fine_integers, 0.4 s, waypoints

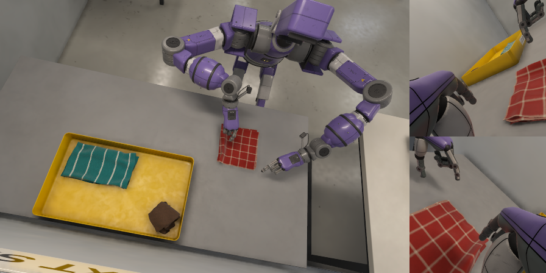R 489 -147 900, 0 0 -100, 96 29 0, 57, tips 15 -3 124, 15 96 125, 6 43 74, -10 40 66. L 616 69 861, 25 -38 -89, -49 74 -45, 58, tips 15 3 124, 15 -96 125, 7 -44 74, -10 -41 66. Base. Camera 944 -300 1882, -37 5 -93, -17 98 12
48891,-14735,89965,-18680,-25239,10,5742,1480,-260,12405,1544,9629,12520,588,4335,7447,-996,4007,6615,61573,6940,86081,-8423,28095,-6708,5757,1531,255,12414,1516,-9633,12508,658,-4371,7397,-966,-4050,6566,0,0,0

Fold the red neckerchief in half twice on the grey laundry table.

55381,-15543,89443,-18615,-26035,-1464,5739,1462,-256,12407,1547,9632,12518,567,4334,7392,-998,4006,6623,64728,2752,87159,-13397,26473,-4231,5755,1543,326,12407,1518,-9636,12506,659,-4371,7406,-968,-4047,6571,5,-5,-1
